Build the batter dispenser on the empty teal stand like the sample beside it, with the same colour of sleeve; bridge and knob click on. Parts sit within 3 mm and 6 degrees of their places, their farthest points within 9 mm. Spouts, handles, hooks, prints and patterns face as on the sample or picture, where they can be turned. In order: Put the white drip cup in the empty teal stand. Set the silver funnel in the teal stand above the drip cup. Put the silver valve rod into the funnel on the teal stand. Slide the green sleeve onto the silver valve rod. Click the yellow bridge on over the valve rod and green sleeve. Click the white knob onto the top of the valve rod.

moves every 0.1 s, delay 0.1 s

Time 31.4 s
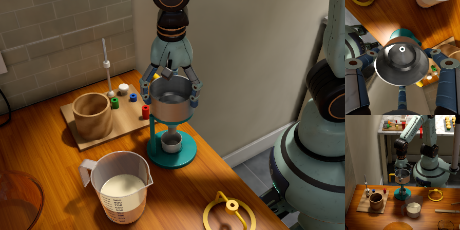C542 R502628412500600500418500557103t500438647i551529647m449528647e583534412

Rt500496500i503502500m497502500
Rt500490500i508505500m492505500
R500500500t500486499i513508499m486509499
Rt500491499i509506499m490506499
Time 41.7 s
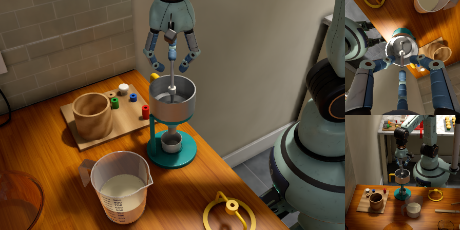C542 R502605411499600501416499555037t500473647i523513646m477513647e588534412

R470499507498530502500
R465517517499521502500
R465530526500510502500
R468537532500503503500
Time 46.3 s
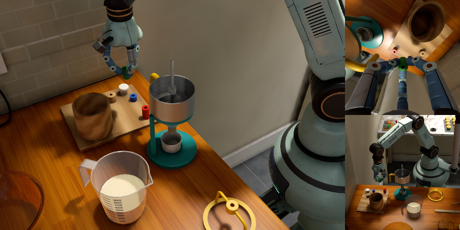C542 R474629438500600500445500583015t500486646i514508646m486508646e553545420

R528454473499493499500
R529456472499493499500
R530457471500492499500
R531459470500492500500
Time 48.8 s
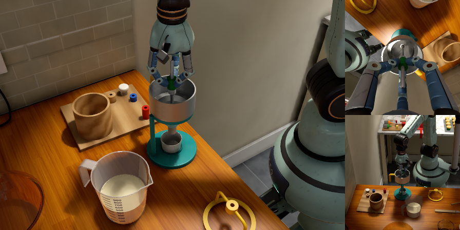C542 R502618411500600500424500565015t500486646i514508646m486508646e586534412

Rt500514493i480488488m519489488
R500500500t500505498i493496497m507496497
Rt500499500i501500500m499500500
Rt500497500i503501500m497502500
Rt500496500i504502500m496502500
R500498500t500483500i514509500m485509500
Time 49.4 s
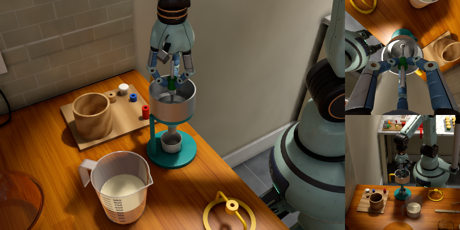C542 R502618411500600500424500565021t500483646i517509647m484509646e586534412

R500487500t500472500i523514500m476514500
R501476498501499500500t500465500i530517500m470517500
R510476485502493500500t500464500i532519500m468518500
R520483470503487500500t500475500i526515500m474515500
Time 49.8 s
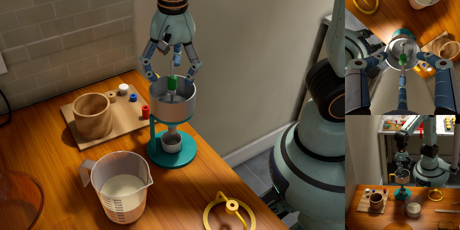C542 R503611410500600501423499564083t500449647i543524647m457525647e588534412

R528498458502484500500t500484499i515509499
R531514453501483499500
R531524451501481499500i502501499
R529529452500480498500t500499500
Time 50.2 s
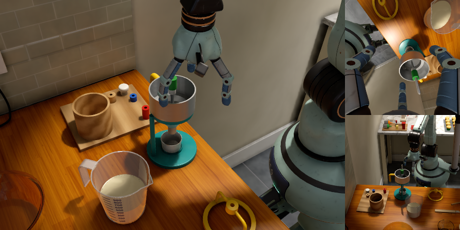C542 R515613392499600504410497543129t500428646i562536647m437536647e596533415

R527534455499478498500
R525539457498476498500
R522544460498474498500
R519547463497473499500
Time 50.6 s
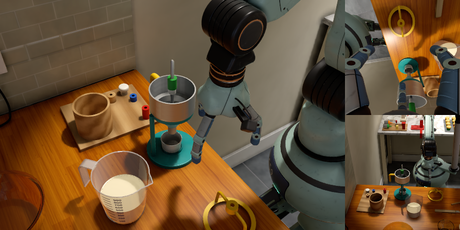C542 R526628372499600504400499510130t500427646i563536647m437537647e593533417

R516549468497473499500
R514547473497474499500
R510538480497479499500
R506527488498486499500
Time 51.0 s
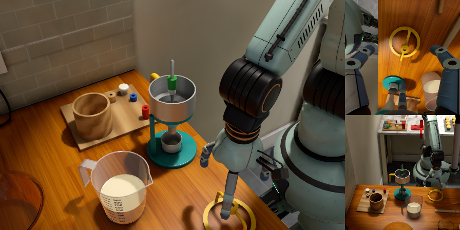C542 R533648359500600502404500471130t500427646i563536647m437537647e583534410

R502514495498493500500
R501505499499498500500
hold
R500500500
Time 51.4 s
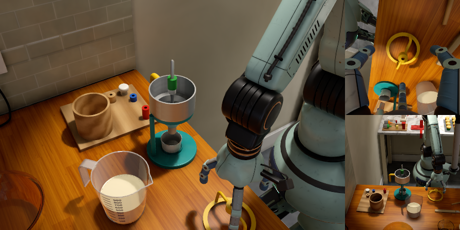C542 R534653357500600500408500462130t500427646i563536647m437537647e579535406

hold
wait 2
R499508499
R499518498
R499525498
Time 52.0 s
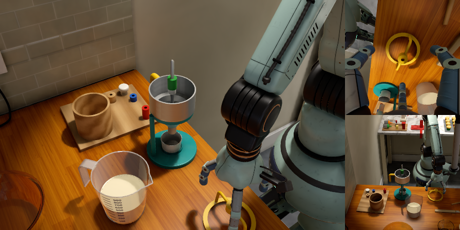C542 R534656357500600500407500462130t500427646i563536647m437537647e579536405

R499528499
R499529500
R500528501
R500523500
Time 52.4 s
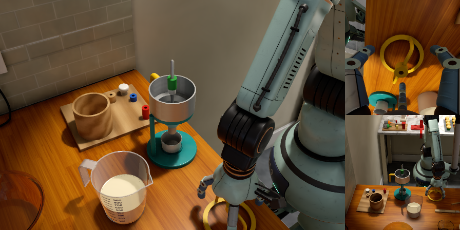C542 R533668356500600500407500462130t500427646i563536647m437537647e571538398

R500517500
R501509500
R501503501
hold
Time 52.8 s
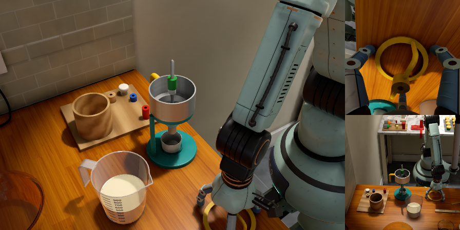C542 R534674356500600500407500462130t500427646i563537646m436537647e567541394

hold
R500501499t500507500i494496500m504497499
R500502499t500513500i489493500m509494499
Ri489493500m510494500
Rt500507500i488493501m512493501
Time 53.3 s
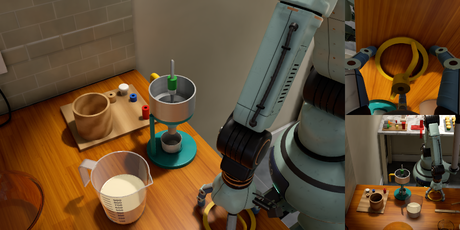C542 R533674356500600500407500462121t500434646i560535646m440535646e567541394

Rt500498501i497498501m503498501
Rt500509502i478487501m523487501
Rt500527500i458476495m542476495
R500500501t500540495i446470485m554469485
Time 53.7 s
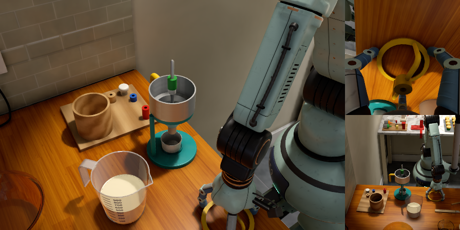C542 R533674356499600500407499462113t500436647i556532646m443532646e567541394

R500491501
R499478502501503500500i446472485m553472485
R497461507502510501500
R494447513503517501500
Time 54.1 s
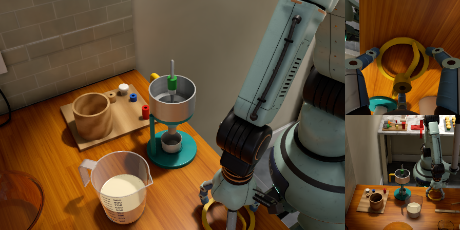C542 R533670357500600500407500464109t500438647i555530646m445530647e570539397

R492441518504521501500
R490440522505522501500
R488442525505520502500
R486443527504519502500
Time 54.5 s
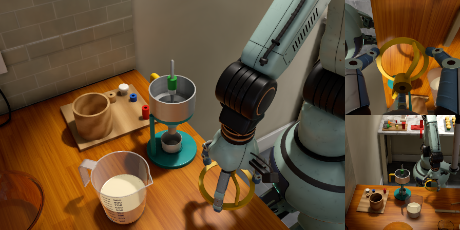C542 R530645364499600505400499492109t500438647i555530646m445530647e583534410

R485444530504516502500
R483446531504513502500
R481449534503509502500
R479452537
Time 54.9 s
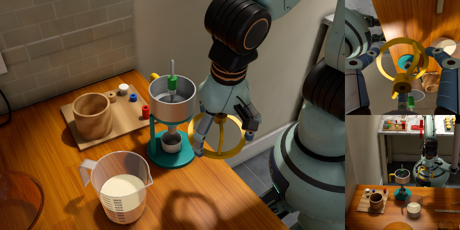C542 R524621377497599510401496516109t500438647i555530646m445530647e594533417

R476456541501497500500
R473462544500489499500
R472474543498480498500
R472484541497474497500
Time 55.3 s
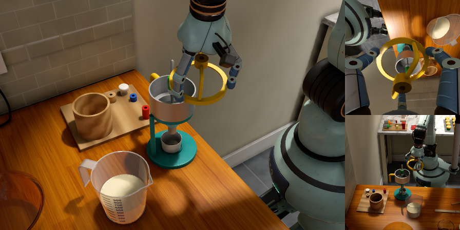C542 R514601394497599510401495512109t500438647i555530646m445530647e598533416

R476495533496471497500
R480505525495471497500
R487517518496477498500
R492527512498484499500
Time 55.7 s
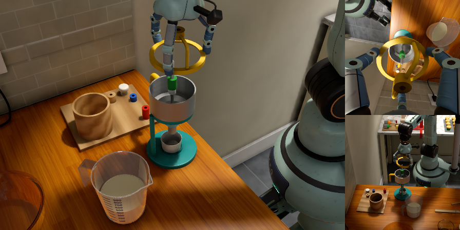C542 R504598409499600502404500471109t500438647i555530646m445530647e591533412

R496529505499491499500
R499523501
R500513500
hold
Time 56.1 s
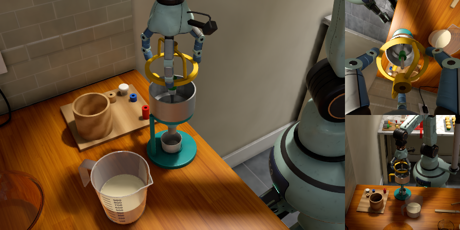C542 R502609412500600500410500457109t500438647i555530646m445530647e587534412

hold
hold
hold
R501508500
R502517500500501500500
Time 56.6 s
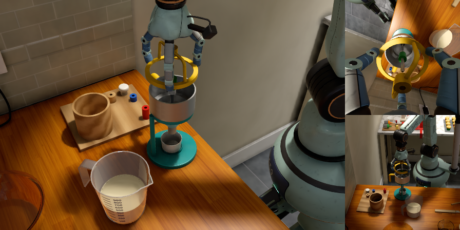C542 R502611412500600500410500457109t500438647i555530646m445530647e587534412

R501522499
R500523499
R500518500
R500514501
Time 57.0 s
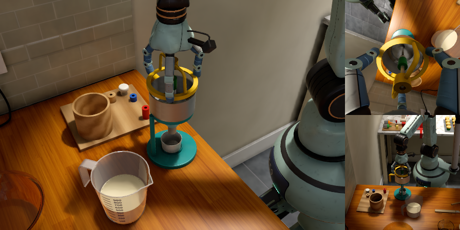C542 R502619412500600500409500458109t500438647i555530646m445530647e585534412

R500511500
R500510500
R500513500
R500516500
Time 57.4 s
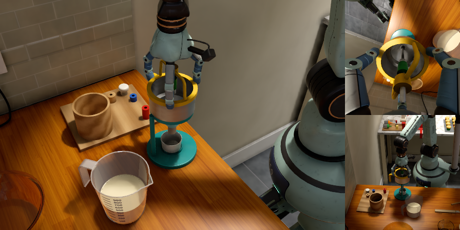C542 R502623412500600500409500458109t500438647i555530646m445530647e584534412

R500515500
R500513500
R500509500
R500504500
R500500500
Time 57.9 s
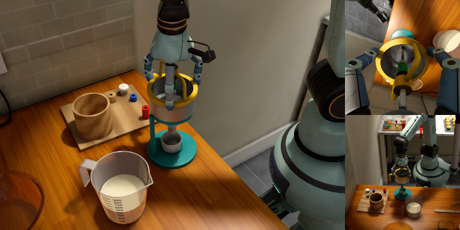C542 R502624412500600500410500457110t500437647i555530646m445530646e584534412

R500497500
R500497500
R500496500
R500499500
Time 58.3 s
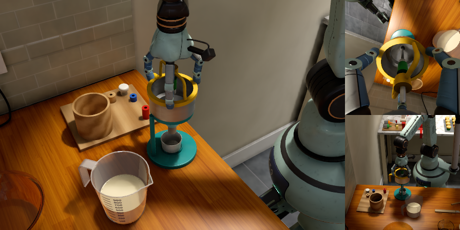C542 R502623412500600500409500458109t500437647i555530646m445529647e585534412

R500503500
hold
hold
Rt500530498i458478492m542478492
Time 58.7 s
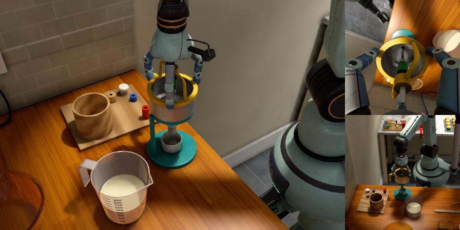C542 R502623412500600500409500457109t500437647i555530646m445529647e584534412

R500500500t500510501i485492501m515492501
Rt500499500i501501500m499500500
Rt500497500i502502500m497502500
Rt500496500i504503500m496502500
R500498500t500490499i508506500m492506500
R500489500t500493499i506505500m495505500
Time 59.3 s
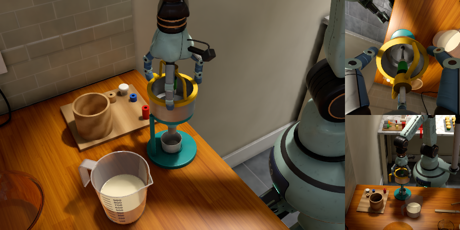C542 R502623412500600500409500457117t500433647i559532646m441531647e585534412

R500479500t500497500i502503500m498503500
R500476500t500501500i499500500
R500479500m501500500
R500488500i499500500
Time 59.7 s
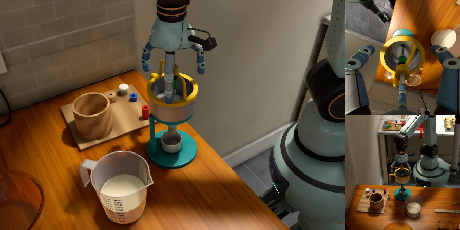C542 R502616412500600500409500458130t500427647i563536647m437536647e586534412

hold
hold
hold
R500487500t500511500i489494500m510495500
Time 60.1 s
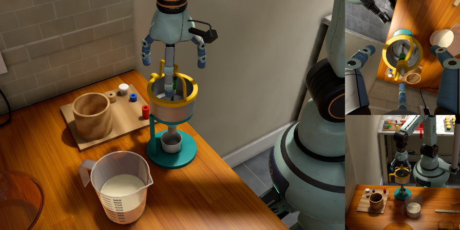C542 R502613412500600500409500458128t500428647i563536647m437536647e587534412

R498474501
R489469509499502500500t500509500i490494500m510495500
R479473519498504500500t500505500i490494500m510494500
R471495533t500504500i489494500m510494500
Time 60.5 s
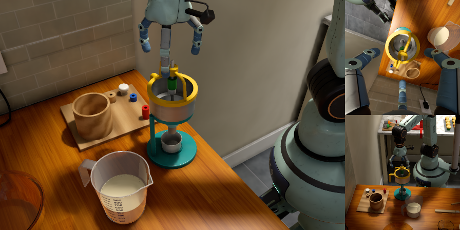C542 R499602414500600499409500459104t500439647i551530647m448530647e586534412

R467518542499501499500t500505500i490494500m510494500
R469533546500500499500t500507500i490494500m510494500
R471539546501499500500t500509500i490494500m510494500
R474541543501498500500t500509500i490494500m510494500
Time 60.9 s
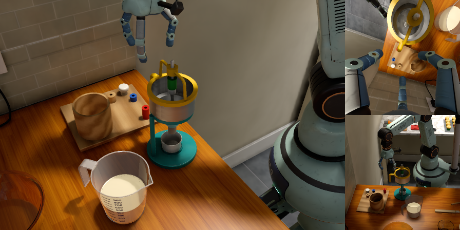C542 R486610432502600498408501461080t500446647i539522647m461523647e571537415

R475543541501497501500t500509500i490494500m511494500
R476546540501497501500t500512500i495497500m505497500
R477547539501497501500t500512500i496498500m504497500
R478549537501497501500i499500500m501499500
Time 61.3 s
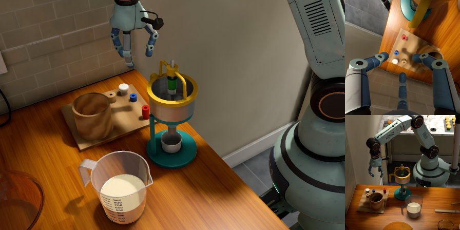C542 R475628450502600498410501457056t500460647i529517647m471517647e555544422

R480551535502496502500t500508498i487492496m514492496
R482551532502496502500t500504500i499499500m501499500
R484548527501496501500t500511497i488493495m512493495
R489538519501497501500t500500501i505503502m495503502
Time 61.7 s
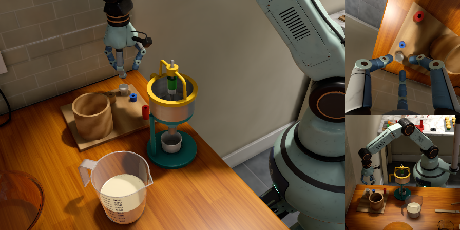C542 R466650464501600499412500452040t500469646i523513645m477513646e542555431

R493526512501498501500t500498501m495503502
R497513506
Rm497502500
hold
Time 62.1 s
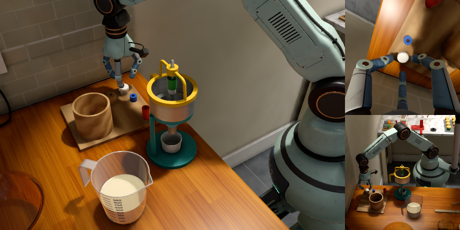C542 R464659469500600500414500450045t500469647i526515647m474515647e535562436

hold
hold
R499509499
R499518499
R500520499
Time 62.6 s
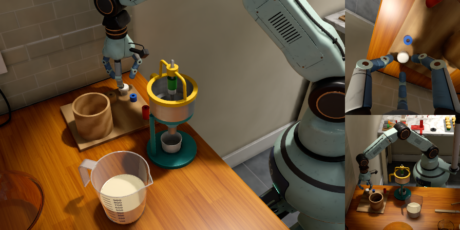C542 R464661469500600500414500450046t500469647i527515647m473516646e535562436

R500517499
R500510499
R500503500
hold
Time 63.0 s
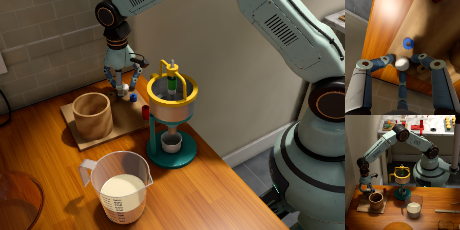C542 R463668469500600500414500450046t500469647i527515647m473516646e533565436

hold
R500501500t500506500i494497500m505497500
Rt500512500i489494500m510494500
R500501500t500512500i489494500m510494500
Rt500505500i494497499m509495500
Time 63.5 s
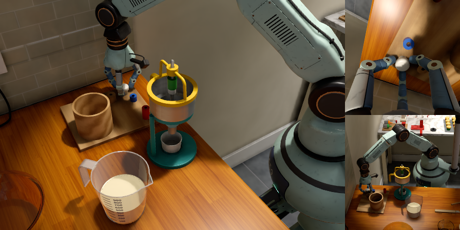C542 R463668469500600500414500450031t500477647i520512647m479512647e533565437

Rt500499499i500499499m502499500
R500499500t500515493i481488489m516491491
R501489499t500526486i468481478m528484480
R502477497500499500500t500528485i467481476m529483478
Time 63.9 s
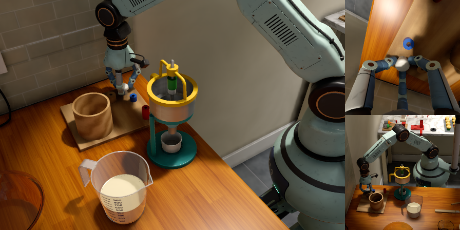C542 R464667469500600500414500450026t500479646i518511647m483510646e533565437

R507462489500497500500
R512451481500495500500i468480477
R516446475500494500500t500528484i467479475m530482477
R518447473500494499500t500531482i463477470m534480473
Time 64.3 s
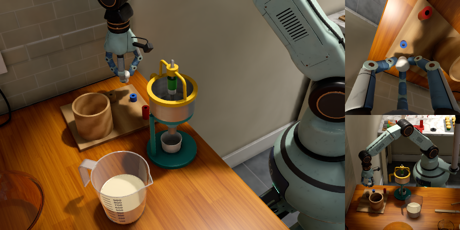C542 R467650463500600500416500445024t500480646i518511647m483510646e540556432

R520448470500493499500t500534478i461476465m537478468
R521449467499493499500t500535477i459475463m538478466
R522451465499494499500
R523453464500493499500
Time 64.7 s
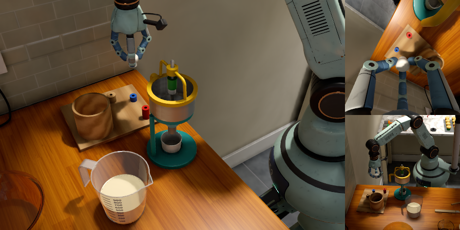C542 R476627449500600501422500437024t500480646i517511646m484510646e554545423

R524454462500493499500
R525455461499493499500
R526458460499492499500
R528461458499491499500
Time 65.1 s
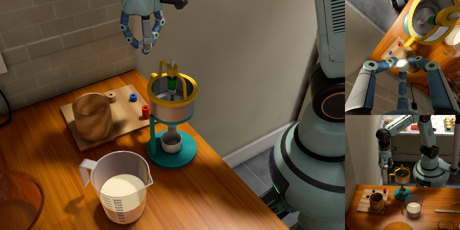C542 R487607433500600501430501429024t500480646i517511646m484510646e570538416

R529469458499491499500
R527478460499491500500
R521489469499492500500
R514499480499494500500i460474463m538477465
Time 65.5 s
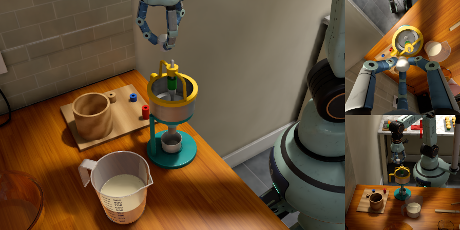C542 R499595415499600501440500420024t500480646i517511646m484510646e585534412

R506502490t500532480i462475467m536478469
Rt500527485i467477475m530481477
Rt500525486i469479477m528482479
hold
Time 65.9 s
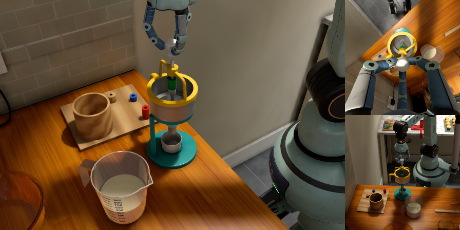C542 R502595412499600500443500418024t500480646i518511647m484510646e589533412

Ri469479477
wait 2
R501509500
R501517500
R501516500
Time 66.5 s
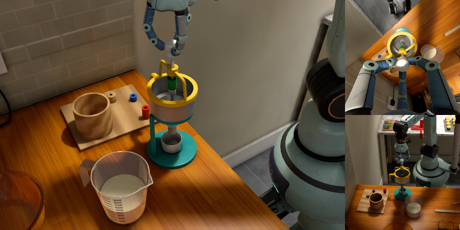C542 R502597412500600500443500418024t500480646i518511647m483510646e589533412

R501513500
R500511500
R500510500
R500514500t500529484i466476473m532480475
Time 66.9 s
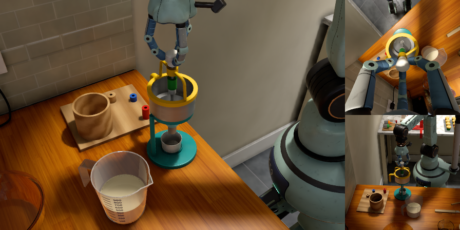C542 R502602412499600500443500418024t500480646i518511647m483510646e589533412

R499517500t500532480i462477467m535479470
R499517500t500535477i459475463m538478466
R499515500
R499511500t500534478m538477467
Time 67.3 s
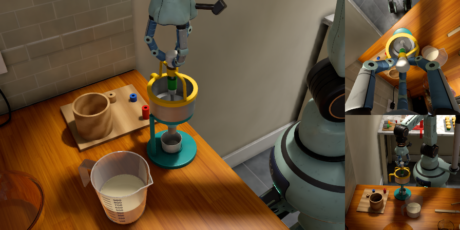C542 R502603412499600500443499418024t500480645i517512646m483510645e589533412

R499506500
R499502500
R499498500
R500496500
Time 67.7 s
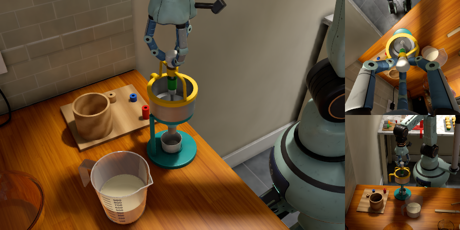C542 R502602412500600500443500418024t500481645i517512646m483510645e589534412

R500496500t500532480i462476467m536479469
R500500500t500527485i467479475m531482477
R500504500t500525487i469480478m529483480
hold
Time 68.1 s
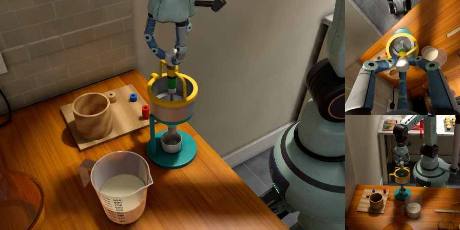C542 R502602412500600500443500418024t500480645i517512646m483510645e589533412

R500501500i469480477
Rt500526486
Rt500527484i467479475m531482477
Rt500523489i472482482m526485483
Rt500508497i490493496m510494496
R500500500t500499500i501500500m499500500
Rt500497500i502501500m497502500
Rt500495499i504502499m496502499
Rt500485500i513507499m487507500
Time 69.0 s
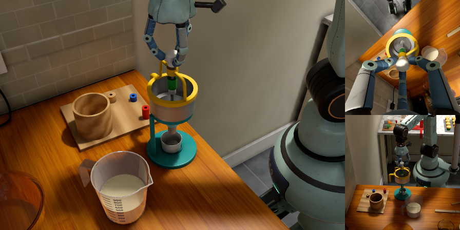C542 R502602412500600500443500418029t500477646i519513647m481511646e589533412

R500499500i513506500
R500491500t500492500i509504500m492505501
R503481500t500499500i503501500
R515475500
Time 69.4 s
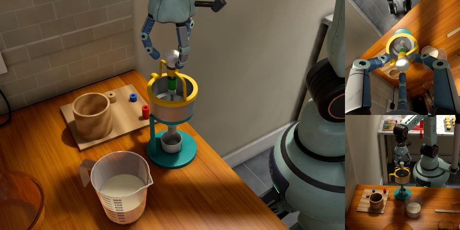C542 R502601412500600500443500418056t500463646i531518646m470517646e589533412

R526473500
R533476500i500499500
R535481500
R528487500
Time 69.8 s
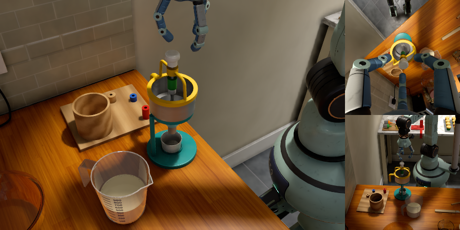C542 R512590412499600500443499418056t500464646i531518646m469518647e599533412

R518492501
R508496501
R502498500
hold
